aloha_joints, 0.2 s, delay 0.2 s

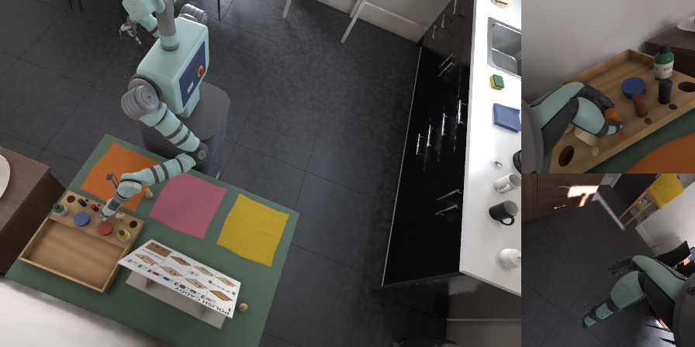R joints 10 13 2 131 65 -139 62, 378 -253 921, -16 0 -99, 99 0 -16, 81, tips 13 -10 103, 18 89 104, 3 90 105. L joints -47 -1 54 129 50 -64 66, 45 570 878, 41 2 -91, 0 -100 -3, 26, tips 13 -20 104, 17 -58 105, 3 -60 105. Torso joints 297. Base. Camera -451 820 2214, -2 -45 -89, -93 -33 19
[-0.818, -0.017, 0.949, 2.258, 0.867, -1.117, 1.159, 0.33, 0.013, -0.020, 0.104, 0.017, -0.058, 0.105, 0.003, -0.060, 0.105, 0.171, 0.227, 0.034, 2.292, 1.132, -2.419, 1.090, 1.00, 0.013, -0.010, 0.103, 0.018, 0.089, 0.104, 0.003, 0.090, 0.105, 0.297, 0.000, 0.000, 0.000]

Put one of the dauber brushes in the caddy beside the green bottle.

[-0.826, -0.013, 0.954, 2.275, 0.878, -1.133, 1.174, 0.42, 0.013, -0.015, 0.104, 0.017, -0.064, 0.105, 0.003, -0.064, 0.105, 0.171, 0.227, 0.034, 2.292, 1.132, -2.418, 1.090, 1.00, 0.013, -0.010, 0.103, 0.018, 0.089, 0.104, 0.003, 0.090, 0.105, 0.297, 0.000, 0.000, 0.000]
